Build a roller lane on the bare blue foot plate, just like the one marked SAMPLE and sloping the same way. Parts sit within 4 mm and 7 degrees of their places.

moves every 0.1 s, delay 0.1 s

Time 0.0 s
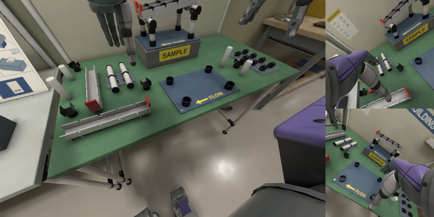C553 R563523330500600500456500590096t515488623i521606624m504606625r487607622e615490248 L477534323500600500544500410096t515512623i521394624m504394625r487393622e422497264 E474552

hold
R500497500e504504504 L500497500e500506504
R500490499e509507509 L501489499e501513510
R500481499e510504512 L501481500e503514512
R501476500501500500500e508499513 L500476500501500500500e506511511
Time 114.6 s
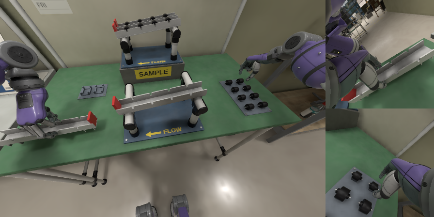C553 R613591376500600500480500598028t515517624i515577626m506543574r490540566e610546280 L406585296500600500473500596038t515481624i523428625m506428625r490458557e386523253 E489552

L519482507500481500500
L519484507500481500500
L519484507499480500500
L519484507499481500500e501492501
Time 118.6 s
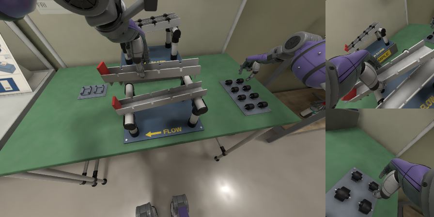C553 R613591376500600500480500598028t515517624i515577626m506543574r490540566e611546280 L487549326512599500500500400038t515481624i523428625m506428625r490457555e411493269 E489552

L514524505500486500500e524502517
L508524503500491500500e516505513
L503520500
L500510499
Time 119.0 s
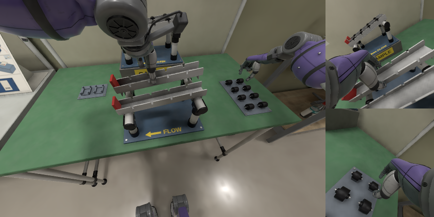C553 R612591376500600500480500598028t515517624i515577626m506543574r490540566e610546280 L493558328512599502517500402038t515481624i523428625m506428625r490457555e421493276 E489552

hold
L500499500
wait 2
L499501501501500501500
L499503502
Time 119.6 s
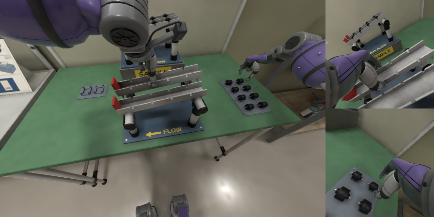C553 R613591376500600500480500598028t515517624i515577626m506543574r490540566e610546280 L493560328512599502517500402038t515481624i523428625m506428625r490457555e421494277 E489552

L500505502500499501500
L500505501500499501500
L500504500
L500505500
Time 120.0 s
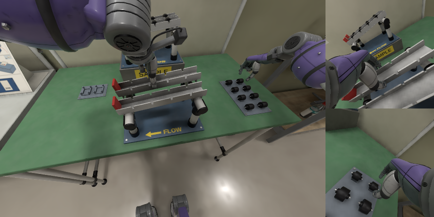C553 R613591376500600500480500598028t515517624i515577626m506543574r490540566e610546280 L492562328511599503518501402038t515481624i523428625m506428625r490457555e422495278 E489552

L500505500
L500505500
L500505499
L500505499
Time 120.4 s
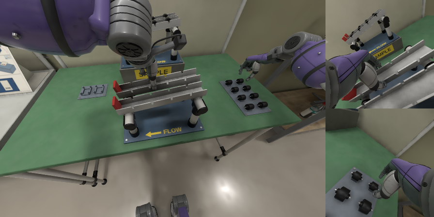C553 R613591376500600500480500598028t515517624i515577626m506543574r490540566e610546280 L492564329510599503518501402038t515481624i523428625m506428625r490457555e422496279 E489552

L500504500
L500504500m500516494
hold
L500500500
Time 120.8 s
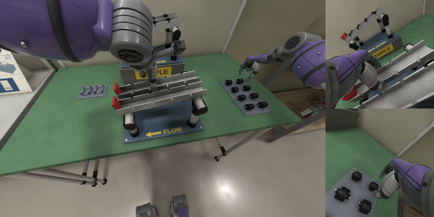C553 R613591376500600500480500598028t515517624i515577626m506543574r490540566e610546280 L492566328511599503518501402038t515481624i523428625m506428625r490457555e422497279 E489552

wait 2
L500501500t502476494i499512497m499513495
L500500499t501492499i500504499m500504499
L500498499t500501500i500499500m500499500
L500496500t500501500i500499500m500499500
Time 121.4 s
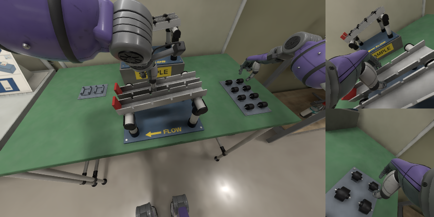C553 R613591376500600500480500598028t515517624i515577626m506543574r490540566e610546280 L492567328511599503518501402039t515482624i524428625m506428625r490457555e422498279 E489552

L500490500t500501500i500498500m500498500e502493497
L500486500t500501500i500498500m500498500e501490495
L500490500t500503500i500497500m500497500
Lt500502500r500501502
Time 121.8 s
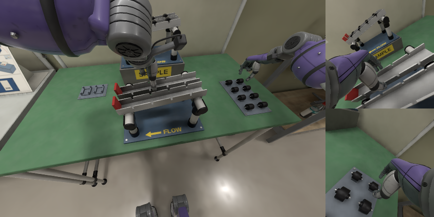C553 R613591376500600500480500598028t515517624i515577626m506543574r490540566e610546280 L492563328510599503518501402044t514484624i524426625m507425625r490457555e422495278 E489552

Lt501500500r500502506
Lt500498500r500503506
R500501500t500503500i500497500 L500498500t500498500r500502506
R500506500500501500500t500505500i500495500 L497488499r500501505
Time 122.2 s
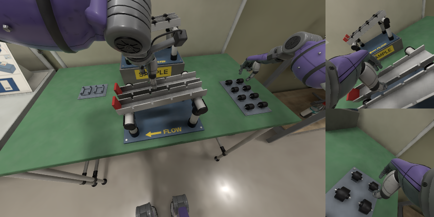C553 R613591376500600500480500598028t515517624i515577626m506543574r490540566e611546280 L492562328511599503518501402047t515485624i524423625m507423626r490459561e422495278 E489552

R500512500500502500500t500505500i500495500 L492478497t500499500
R500516500t500504500i500495500 L478477491500502501500
R500517500t500504500i500494500 L465482485500504501500r500500501e466494473
R499513500t500504500i500494500 L458489482499504501500e460502470
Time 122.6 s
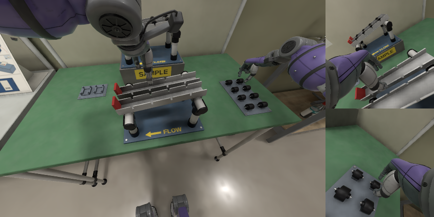C553 R613597376500600500482500598019t515523624i516570626m506543574r490540566e610549280 L485554326510599503516501401046t515484624i524423625m507423626r490460565e413491270 E489552

R499509500t500504500i500494500 L456494482499504502500e457514471
R500505500t500505500i500497500 L457496482499504502500e459519470
Rt500502500i500499499 L460497484499504502500e465515468
Rt500504499i500493498 L470497487e476509473
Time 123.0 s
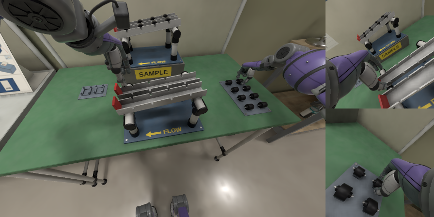C553 R612600377500600500482500598014t515526625i516567626m506543574r490540566e609550280 L469551319508600502511501401046t515484624i524423625m507423626r490460566e400496260 E489552

Rt500509498i501488497m500500497r500500497 L482498492500501501500
Rt501512497i502484496 L492500497
Rm500500497r500500497 L497500500
Rt501512496i502486496m500500497r500500497
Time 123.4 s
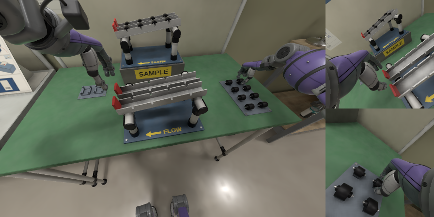C553 R612600377500600500482500598013t515527625i515565625m506544572r490540563e610549280 L460550315507600502508501400046t515484624i524423625m507423626r490460566e392499252 E489552

Ri502487496m500500497
R500498499m500500497r500500497 L499500499
R498486498 L489499495500502500500e491512492
R494473497500497500500t501513497m500500497r500501497 L477497490500503501500e482519481
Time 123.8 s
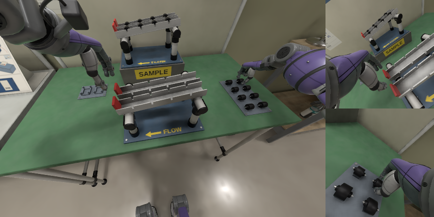C553 R613599376500600500482500598013t515527624i516565625m506544568r490541560e610549280 L460550315507600501508501400046t515484624i524423625m507423626r490460566e392499252 E489552

R482464492500491500500 L465496485499503501500e478518468
R470464486500486500500m500500497r500501498 L459496483499503501500e478517459
R463470482500483500500 L457496482500504502500
R461475481500481500500m500501498r500501499 L457496482500504502500
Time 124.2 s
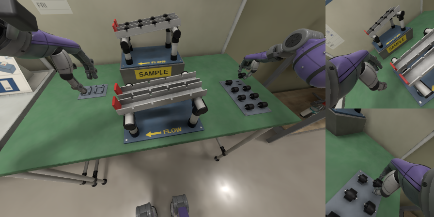C553 R605586373500600500471500596013t515527624i516565625m506544565r490542557e613545277 L446549309506600501504500400046t515484624i524423625m507423626r490460566e383507239 E489552

R461477481500480501500 L457496482499504502500
R461478482499480501500 L457497482499504502500
R460478481499480501500 L456496482500504502500
R459478481499481501500 L457496483500504502500
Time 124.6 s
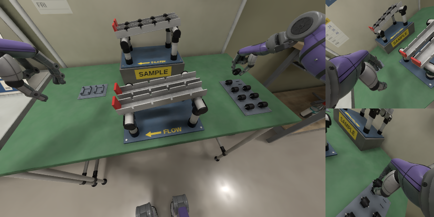C553 R589576365501600500445500584013t515527624i516565625m506545563r490543556e615542275 L427547301503600500497500400046t515484624i524423625m507423626r490460566e377517221 E489552

R460478481500481501500 L459497483499504502500
R461478482500481500500e495497508 L463499484499504501500
R460478481499480500500e492497512 L471500488500503501500
R459478481499480501500e490500514 L481501492
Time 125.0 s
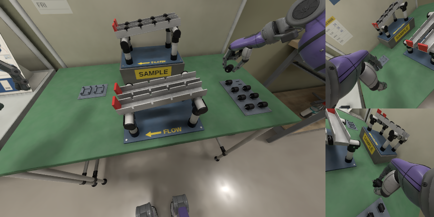C553 R572566357501600501424500565013t515527624i516565625m506545563r490543556e614542277 L410546294501600500491500400046t515484624i524423625m507423626r490460566e377526207 E489552

R460478481499480501500e488501516 L491502497
R460478481499481500500e486499518
R460478482500481500500 L500500500
R460480482500481500500
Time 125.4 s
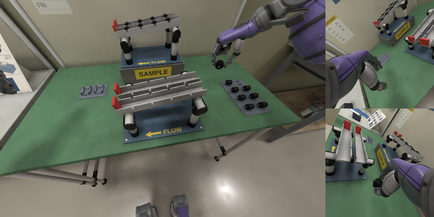C553 R554557348500600500408500540013t515527624i516565625m506545563r490543556e609541284 L404546292500600500490500400046t515484624i524423625m507423626r490460566e377528203 E489552

R460484481499480501500
R460490481499481501500
R461495481500481500500
R461499481500481500500
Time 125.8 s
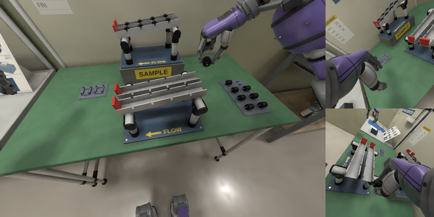C553 R537550340500600500401500513013t515527624i516565625m506545563r490543556e600541293 L405547292500600500490500400046t515484624i524423625m507423626r490460566e377528203 E489552

R465508483500483500500
R470516486500486500500
R482520492499491501500
R494518497
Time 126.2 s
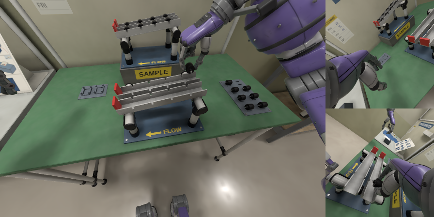C553 R522553333501600501401501487013t515527624i516565625m506545563r490543556e591544299 L405547292500600500490500400046t515484624i524423625m507423626r490460566e377528203 E489552

R499511499
R500504500500500500500
hold
hold
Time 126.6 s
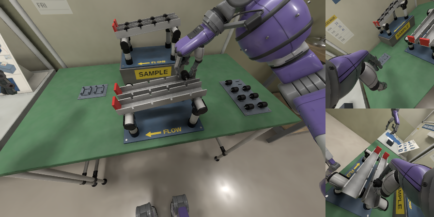C553 R520558332500600500401500484013t515527624i516565625m506545563r490543556e591547298 L405547292500600500490500400046t515484624i524423625m507423626r490460566e377528203 E489552

hold
R500501501501501500500
R499503501502501500500
R499504501502501500500
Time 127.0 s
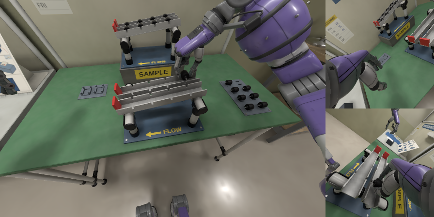C553 R520559332500600501401500484013t515527624i516565625m506545563r490543556e591547298 L405547292500600500490500400046t515484624i524423625m507423626r490460566e377528203 E489552

R499505501
R500505500
R500505500
R500505500e504499498
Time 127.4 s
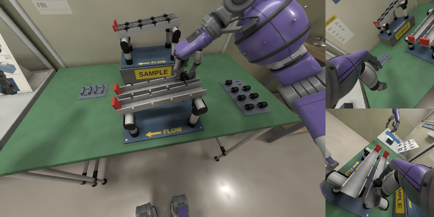C553 R520561333500600502401500485013t515527624i516565625m506545563r490543556e592548298 L405547292500600500490500400046t515484624i524423625m507423626r490460566e377528203 E489552

R500505500
R500504500
R500504500
R500503500
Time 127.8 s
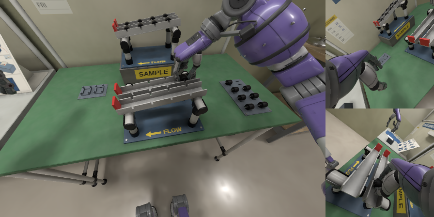C553 R520563333500600502401500485013t515527624i516565625m506545563r490543556e593548297 L405546292500600500490500400046t515484624i524423625m507423626r490460566e377528203 E489552

hold
hold
Rt501507499i500494499
R500500500t501500500i500499500
Rt500499500i500501500
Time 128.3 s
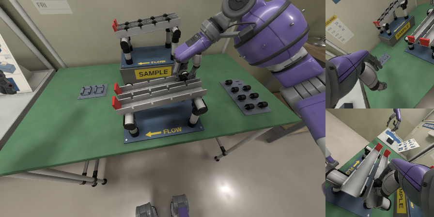C553 R520563333500600502401500485014t515526624i515565626m506545563r490543556e593548297 L405546292500600500490500400046t515484624i524423625m507423626r490460566e377528203 E489552

Rt500498500i501501500
Rt500498500i500502500
Rt500498500i500502500
hold
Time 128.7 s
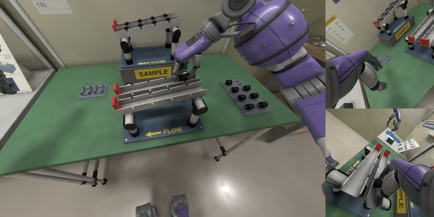C553 R520563333500600502401500485018t515524624i516568626m506545563r490543556e593548297 L405546292500600500490500400046t515484624i524423625m507423626r490460566e377528203 E489552

Ri500502500m500499504r500499504
Ri500502500m500499507r500499505
Rm500499507r500499505
Rm500500503r500499505
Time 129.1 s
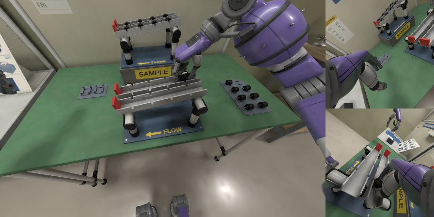C553 R520563333500600502401500485019t515523624i516570626m506543569r490541560e593548297 L405546292500600500490500400046t515484624i524423625m507423626r490460566e377528203 E489552

Rm500500502r500499505
Rm500500502
hold
Rm500500502
Rm500500502
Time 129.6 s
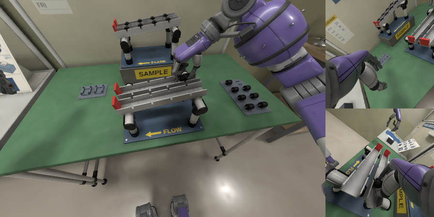C553 R520563333500600502401500485019t515523624i516571626m506543572r490540566e593548297 L405546292500600500490500400046t515484624i524423625m507423626r490460566e377528203 E489552

hold
hold
hold
R501486500t500497500i499503500
R504473501500502500500t500495500i499506500
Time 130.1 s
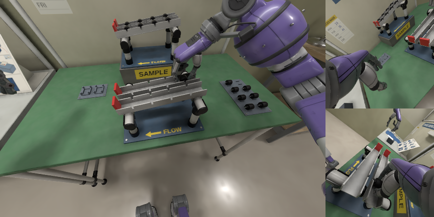C553 R520563333500600502401500485019t515523624i516571626m506543574r490540566e593548297 L405546292500600500490500400046t515484624i524423625m507423626r490460566e377528203 E489552

R516472505500508500500t500495500
R528480509500513500500
R537488511500517500500
R539497511500518500500
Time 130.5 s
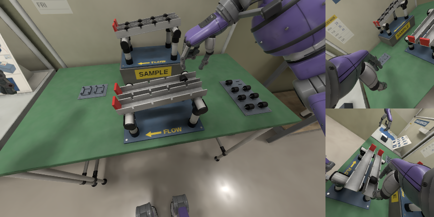C553 R528552335500600502400500499027t515518624i515577626m506543574r490540566e596543296 L405546292500600500490500400046t515484624i524423625m507423626r490460566e377528203 E489552

R539501512500518500500
R539502512500518500500
R539505512500518500500
R539511512500518500500
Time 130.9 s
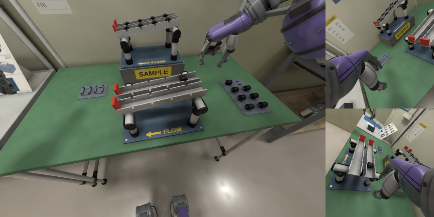C553 R546552340500600502404500526028t515517624i515577626m506543574r490540566e606542287 L405546292500600500490500400046t515484624i524423625m507423626r490460566e377528203 E489552

R540516512499518500500e521493474
R540520512499518500500e519493474
R540522512500518500500
R540523512500518500500
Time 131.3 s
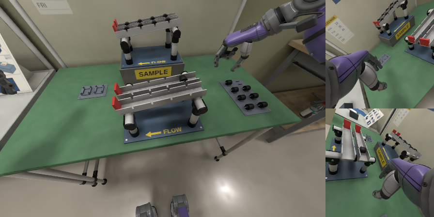C553 R562560346500600501414500551028t515517624i515577626m506543574r490540566e614540276 L405547292500600500490500400046t515484624i524423625m507423626r490460566e377528203 E489552

R540522512500519500500
R539522512500519499500
R539522512500518499500
R539521512500518500500
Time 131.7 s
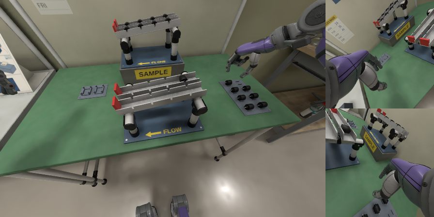C553 R580570351501600500432500573028t515517624i515577626m506543574r490540566e620537268 L405547292500600500490500400046t515484624i524423625m507423626r490460566e377528203 E489552

R540522512501518500500
R539522511501518500500
R539522512500518500500
R538522512500518500500
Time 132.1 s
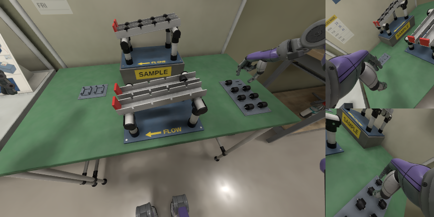C553 R597579356500600500454500589028t515517624i515577626m506543574r490540566e622536263 L405547292500600500490500400046t515484624i524423625m507423626r490460566e377528203 E489552

R538523512500518500500
R534521510500516499500
R526518507500512499500
R515514505500507500500
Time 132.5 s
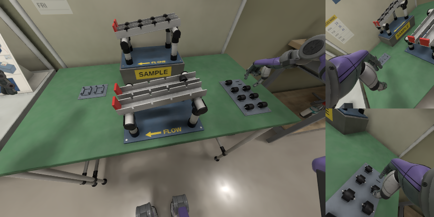C553 R612588361500600500477500597028t515517624i515577626m506543574r490540566e621538264 L405547292500600500490500400046t515484624i524423625m507423626r490460566e377528203 E489552

R507508502500503500500
R502503501
R500500500
hold
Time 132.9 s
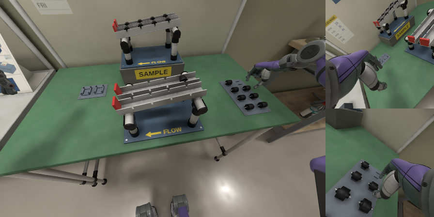C553 R615591362500600500481500598028t515517624i515577626m506543574r490540566e621540265 L405547292500600500490500400046t515484624i524423625m507423626r490460566e377528203 E489552

hold
hold
R500506500t500505500i500494500
R500512500
R500517500500501500500t500505500i500493500
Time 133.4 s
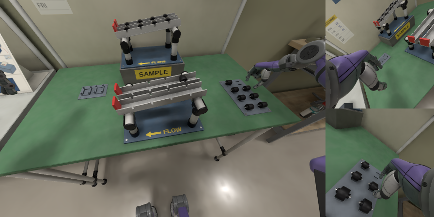C553 R615592362500600500481500598026t515518624i515575626m506543574r490540566e621540265 L405547292500600500490500400046t515484624i524423625m507423626r490460566e377528203 E489552

R500517500t500504500i500493499
R500514500t500504500i500493499
R500509500i500494500
R500505500t500504500i500501500
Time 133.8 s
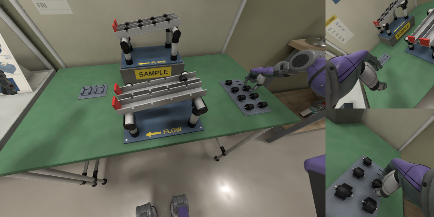C553 R615599362500600500482500598016t515524624i515567625m506543574r490540566e620542265 L405547292500600500490500400046t515484624i524423625m507423626r490460566e377528203 E489552

Rt500504500i500501500
Rt500499500i501497499
Rt500503499i501491498r500500499
Rt501508498i502486497m500500497r500500497
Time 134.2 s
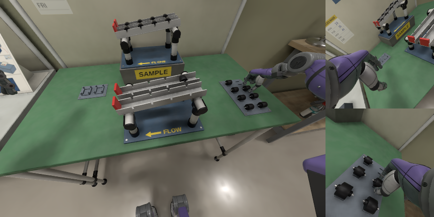C553 R615600362500600500482500598014t515527624i515568626m506543574r490540566e620542265 L405547292500600500490500400046t515484624i524423625m507423626r490460566e377528203 E489552

Rt501513497i502485497
R499498499m500500497r500500497
R497486498500499500500m500500497r500500497
R493472497500497500500m500500497
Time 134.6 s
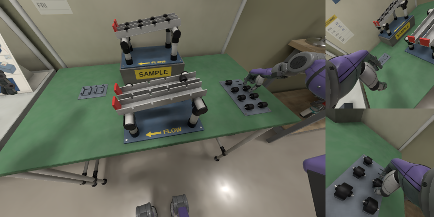C553 R615600362500600500482500598013t515527624i515565626m506543571r490540563e620542265 L405547292500600500490500400046t515484624i524423625m507423626r490460566e377528203 E489552

R480464495500492500500m500500497r500500497
R467464491500486500500
R458468488500483500500m500500497r500501497
R455472486500482500500
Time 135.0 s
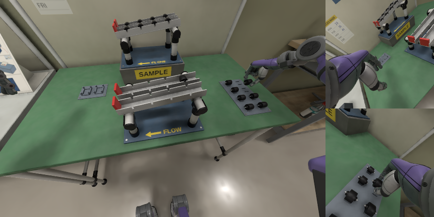C553 R607586359500600500470500596013t515526624i515565626m507543567r490540559e622538263 L405547292500600500490500400046t515484624i524423625m507423626r490460566e377528203 E489552

R452473486500481500500e500495502
R451474486499480501500m500501498r500501499
R453474487499480501500
R451474486500480501500
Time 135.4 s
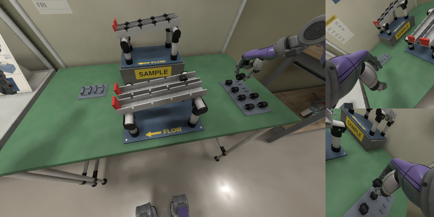C553 R587574353501600500446500584013t515526624i515565626m507544565r490542557e622535264 L405546292500600500490500400046t515484624i524423625m507423626r490460566e377528204 E489552

R451474486500480500500m500501499r500501499
R452474487499481500500
R452474487499481501500
R453474487500481501500
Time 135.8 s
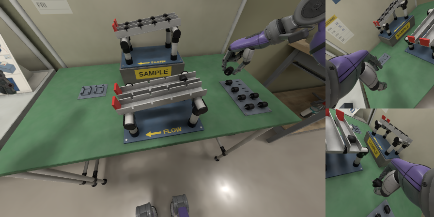C553 R566563347501600500423500564014t515526624i515565626m507545563r490543556e617539272 L405546292500600500490500400046t515484624i524423625m507423626r490460566e377528204 E489552

R453475486500480500500
R453477486500481500500e475499532
R451484486499481500500e474499530
R452491487499481500500
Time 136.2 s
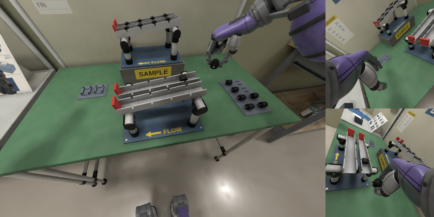C553 R545552341500600501408500539014t515526624i515565626m507545563r490543556e608541285 L405546292500600500490500400046t515484624i524423625m507423626r490460566e377528203 E489552

R452496487500480501500
R452499486500480501500
R453501486500481500500
R453503486500482500500
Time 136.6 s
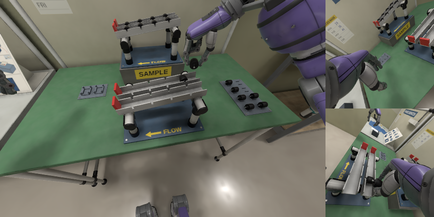C553 R524549335500600500401500511014t515526624i515565626m507545563r490543556e595542297 L405546292500600500490500400046t515484624i524423625m507423626r490460566e377528203 E489552

R458512488500483501500
R466522490500486501500
R480524494500492500500
R493520498
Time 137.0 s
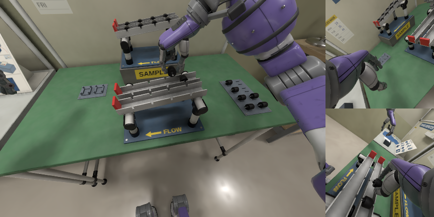C553 R507554330500600500401500486014t515526624i515565626m507545563r490543556e582546304 L405546292500600500490500400046t515484624i524423625m507423626r490460566e377528203 E489552

R500511500500500501500
hold
R500500500
hold
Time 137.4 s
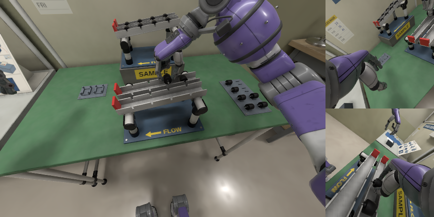C553 R505560329500600500401500484014t515526624i515565626m507545563r490543556e581549303 L405546292500600500490500400046t515484624i524423625m507423626r490460566e377528203 E489552

hold
R499501501501501500500
R499503501502501500500
R499504501502501500500
R499504501502501500500
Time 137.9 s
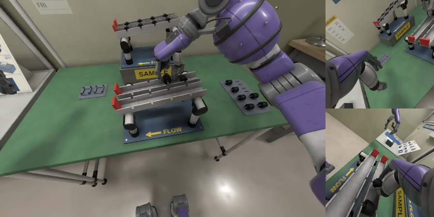C553 R504561330500600502401500484014t515526624i515565626m507545563r490543556e582549303 L405546292500600500490500400046t515484624i524423625m507423626r490460566e377528203 E489552

R499505500
R500505500
R500505500
R500505500
